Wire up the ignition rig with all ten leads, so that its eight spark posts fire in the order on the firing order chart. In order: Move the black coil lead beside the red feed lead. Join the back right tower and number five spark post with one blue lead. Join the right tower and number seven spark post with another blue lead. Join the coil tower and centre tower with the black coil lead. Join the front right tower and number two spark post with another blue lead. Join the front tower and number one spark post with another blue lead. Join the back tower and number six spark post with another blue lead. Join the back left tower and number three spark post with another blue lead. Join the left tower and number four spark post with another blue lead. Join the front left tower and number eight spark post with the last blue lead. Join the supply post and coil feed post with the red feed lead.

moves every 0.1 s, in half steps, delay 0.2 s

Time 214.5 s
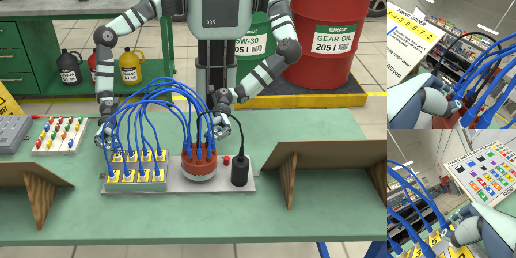C539 R427689461568521429429495430003t516528604i515550605m506538552r492536547e412634558 L508681462431520430428499570002t514471604i513449605m506462553r492464547e580640531

R501510502501500502500 L499532510
R502510499501500504500 L499530510504502495500t499480492i503522490
R503510501498500508500
R504508502 L499520510
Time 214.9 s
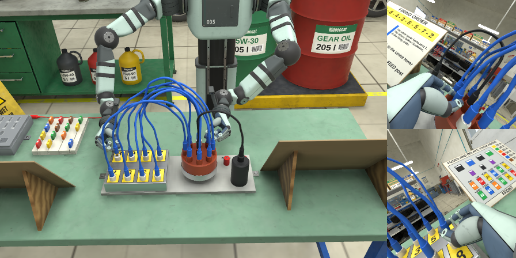C539 R427691462568521429429494430003t516528604i515550605m506538552r492536547e413636557 L508683463432520430428499569002t516470604i514449605m506462553r492464547e579642532

Rt500520492
hold
hold
R502514503503500501500 L500514507
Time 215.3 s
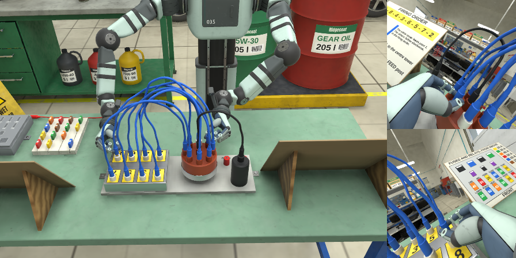C539 R427692462567523429429491430003t517529604i516550605m506538552r492536547e414637557 L508684463432521430428499570002t518470604i516449606m506462553r492464547e579642532

R504522507 L502510506
R506528508506500501500 L501508504t498480491i501522490
R507534510 L502504503
R505532511507498503500 L502502503
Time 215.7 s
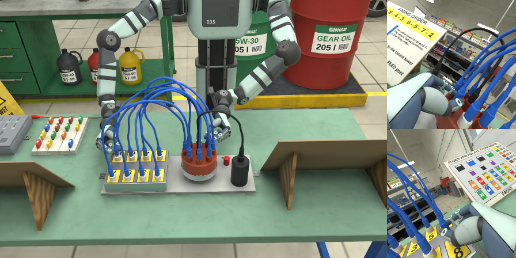C539 R427693462566523429429491431003t518529604i516550605m506538552r492536547e414638556 L508684463432521430428499570002t517470604i515449606m506462553r492464547e579642532

Rt497518492i501478490 L502500503
hold
hold
R504520509t497514495i501483493 L502502503t501484494i503517494
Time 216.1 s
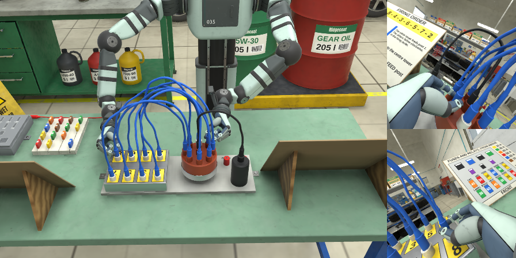C539 R427695462566523429429491430002t519530603i515551605m506538552r492536547e415639556 L508683463432522430429499570002t515470604i513449605m506462553r492464547e580642532

R503514508t499505499i501494499 Lt500494498i501506498
R503508505t500499500i501500500 L502500503t500501500i500499500
R502500503i501500500
R502492503t499499500i500500499 Lt500501500
